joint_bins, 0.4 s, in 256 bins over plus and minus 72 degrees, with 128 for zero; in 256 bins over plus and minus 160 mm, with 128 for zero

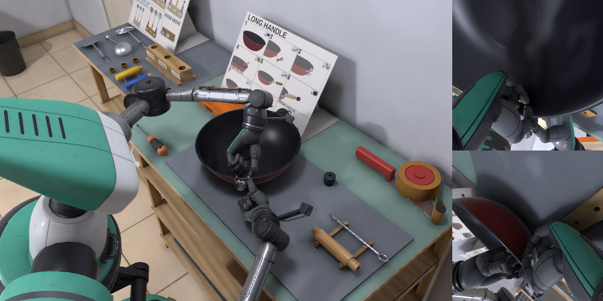R joints 69 14 -61 88 101 -51 112, 485 219 84, -31 91 28, 14 33 -93, 0, tips 18 36 107, 20 55 109, 6 45 63, -10 43 56, -22 42 50. L joints 92 66 -69 95 123 -101 136, 486 220 86, -11 -92 -38, 48 -38 79, 0, tips 17 -36 106, 19 -55 107, 6 -43 71, -10 -40 63, -21 -39 56. Torso joints 108. Base. Camera 425 -585 952, 1 73 -68, 99 -9 -8

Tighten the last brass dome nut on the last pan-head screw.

128 128 128 128 128 128 128 1 128 128 128 128 128 128 128 128 128 128 128 128 128 128 128 119 147 136 153 113 160 87 0 128 130 129 128 126 129 128 128 125 128 127 126 128 127 125 128 128 128 128
